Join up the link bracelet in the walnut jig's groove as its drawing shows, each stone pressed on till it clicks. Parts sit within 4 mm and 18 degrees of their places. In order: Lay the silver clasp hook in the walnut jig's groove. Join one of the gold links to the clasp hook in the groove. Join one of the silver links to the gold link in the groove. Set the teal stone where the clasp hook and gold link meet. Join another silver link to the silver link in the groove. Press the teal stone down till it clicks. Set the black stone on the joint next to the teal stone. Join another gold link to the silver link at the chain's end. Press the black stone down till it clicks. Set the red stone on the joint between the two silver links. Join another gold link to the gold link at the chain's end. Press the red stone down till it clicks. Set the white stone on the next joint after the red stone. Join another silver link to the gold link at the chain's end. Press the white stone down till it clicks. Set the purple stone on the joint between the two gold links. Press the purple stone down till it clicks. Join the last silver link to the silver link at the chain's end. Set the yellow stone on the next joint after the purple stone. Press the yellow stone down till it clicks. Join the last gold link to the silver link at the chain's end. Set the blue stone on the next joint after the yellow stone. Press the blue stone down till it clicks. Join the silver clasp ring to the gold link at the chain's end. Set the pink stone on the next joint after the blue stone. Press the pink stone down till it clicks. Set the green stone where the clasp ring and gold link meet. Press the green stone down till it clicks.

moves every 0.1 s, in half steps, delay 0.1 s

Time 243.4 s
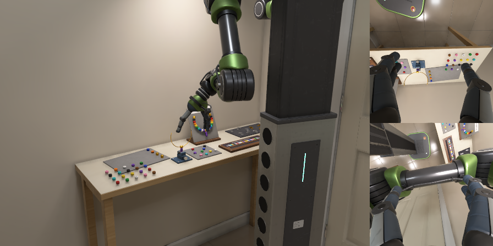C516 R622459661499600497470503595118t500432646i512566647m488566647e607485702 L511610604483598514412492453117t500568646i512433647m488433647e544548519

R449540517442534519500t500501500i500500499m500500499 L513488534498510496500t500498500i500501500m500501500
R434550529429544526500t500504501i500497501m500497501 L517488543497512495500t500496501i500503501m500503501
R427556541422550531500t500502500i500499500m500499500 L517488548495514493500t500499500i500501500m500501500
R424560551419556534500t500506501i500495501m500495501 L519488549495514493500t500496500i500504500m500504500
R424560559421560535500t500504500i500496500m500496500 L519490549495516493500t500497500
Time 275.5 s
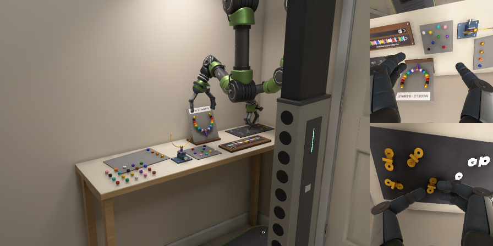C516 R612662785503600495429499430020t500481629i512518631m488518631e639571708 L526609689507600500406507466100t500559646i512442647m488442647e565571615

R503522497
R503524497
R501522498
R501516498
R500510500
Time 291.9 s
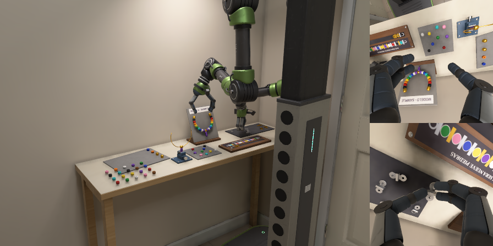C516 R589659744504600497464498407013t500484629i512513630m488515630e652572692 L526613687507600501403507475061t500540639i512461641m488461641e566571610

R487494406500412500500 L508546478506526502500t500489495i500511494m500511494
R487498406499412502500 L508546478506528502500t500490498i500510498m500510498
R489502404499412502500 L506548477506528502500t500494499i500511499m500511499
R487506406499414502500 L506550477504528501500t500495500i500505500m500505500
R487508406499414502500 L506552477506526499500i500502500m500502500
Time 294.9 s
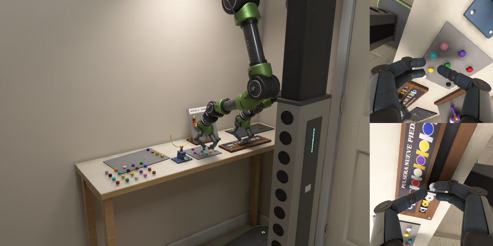C516 R583662703504600503583498445012t500484629i512513630m488514630e672568697 L531659670511599509413505548020t500519630i512482630m488482630e582564592

L500500500
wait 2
R497502497 L499506502
R494506495 L499514502
R489510491 L500524503
R486512491 L500530503
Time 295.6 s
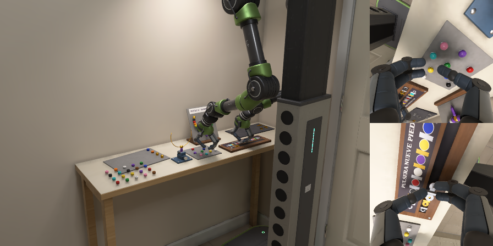C516 R582663702504600503583499445012t500484629i512513630m488514630e672568697 L531660671511599509413505548020t500519630i512482630m488482630e582564593

R488514493 L499532502
R490512494 L500530500
R495512496 L500524500
R498510499 L500516500
R500508500 L500508500
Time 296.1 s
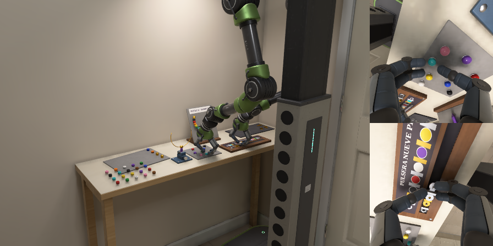C516 R580665701504600503583498445012t500484629i512513630m488514630e668569697 L531667671511599509413505548020t500519630i512482630m488482630e580565596

R500506500
hold
hold
hold
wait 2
Rt500501500m500499499 Lt500495500i500505500m500505500
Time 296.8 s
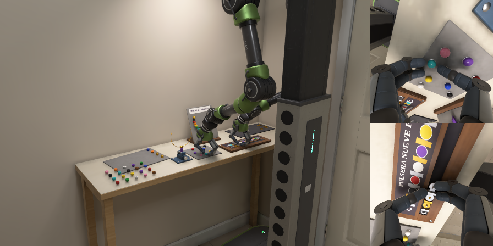C516 R580667701504600503583498445012t500484629i512513630m488514630e667569697 L531668671511599509413505548020t500519630i512482630m488482630e580565596

Rt500499500m500499500
Rt500498500i500502500m500502500 Lt500495500i500505500m500505500
Rt500497500i500503500m500503500 Lt500495500i500505500m500505500
Ri500503500 Lt500498499i500501500m500501500
Ri500503500m500502500 Lt500497498i500502499m500502499
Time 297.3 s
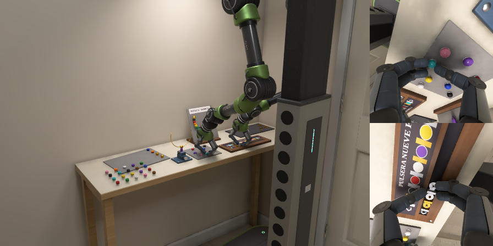C516 R580667701504600503583498445017t500482629i512515630m488516630e667569697 L531668671511599509413505548008t500513630i512487631m488488631e580565596

Ri500502501m500502500 Lt500497498i500503498m500502499
Ri500502501
R501498498
R501496498 Lt500499500
R503490500
R502484501
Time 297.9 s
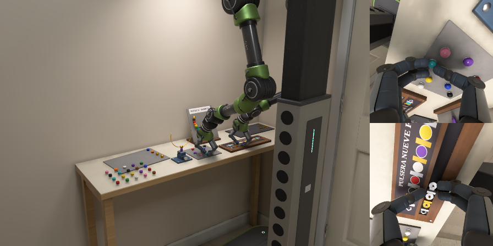C516 R580666701504600503583499445020t500481629i512518630m488519631e668569697 L531668671511599509413505548005t500511629i512487631m488490630e580565596

R500480500 L500498500
R500478500 L500494500
R501480498 L501486498
R503484500 L501480498
R501490498 L503476500500502500500
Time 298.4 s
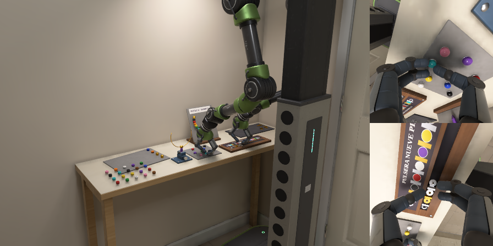C516 R580662701504600503583499445020t500481629i512518630m488519631e670569698 L531666671511599509413505548006t500512629i512488630m488490630e580565595

L502474501
R500498500 L500476500
L500480500
L500486500
hold
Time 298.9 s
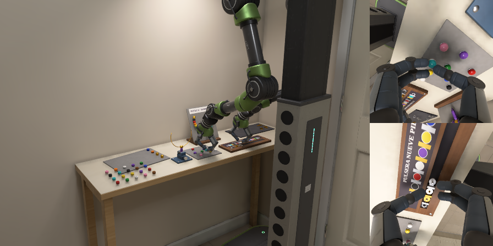C516 R580661701504600503583498445020t500481629i512518630m488519631e670569698 L531662671511599509413505549006t500512629i512488630m488490630e581564594

hold
Li500504498
hold
hold
R502494504500504500500 L505492504
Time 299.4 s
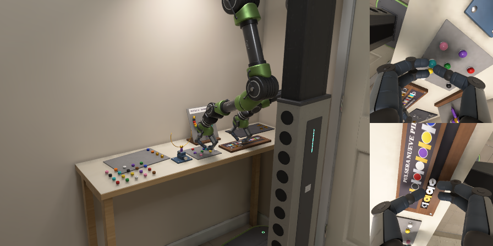C516 R580661701504600503583498445020t500481629i512518630m488519631e670569698 L531661671511599509413505549005t500512629i512488630m488490630e582564594

R504490511500510500500 L514484509500502500500
R511486533500524500500 L537478521500506500500
R518486557500540500500 L563476537500512500500
R527486583500558500500 L593478554500516500500
R533488601500570500500 L611482567500520500500
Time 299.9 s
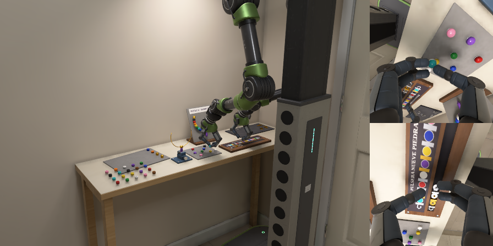C516 R582659707505600502573498432020t500481629i512518630m488519631e671569696 L538657676511599508415505553005t500512629i512488630m488490630e577564590

R537490617500582500500 L627488575500522500500
R540492627501588498500 L634494580500524500500
R541496631501592498500 L624504573500522497500
R543498632501594498500 L605510562500518497500
R545502634501594498500 L575516542500512497500
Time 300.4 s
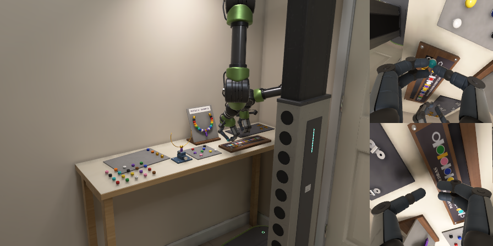C516 R590657733505600498518497402020t500481629i512518630m488519631e667569688 L565656691512599506425505566005t500512629i512488630m488490630e557567596

R545506634503594497500 L545516524498508499500
R544510631503594497500 L521514510
R541512628503592497500
R537512615503582500500
R531512597503566500500
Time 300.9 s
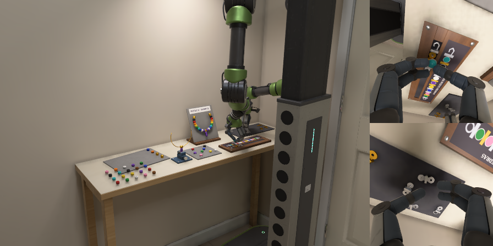C516 R599659762503600495450497413020t500481629i512518630m488519631e649572693 L573659696513599505428506569005t500512629i512488630m488490630e555569605

R524514565501546498500
R513512537501528498500
R507508514
L501498498
R502500501
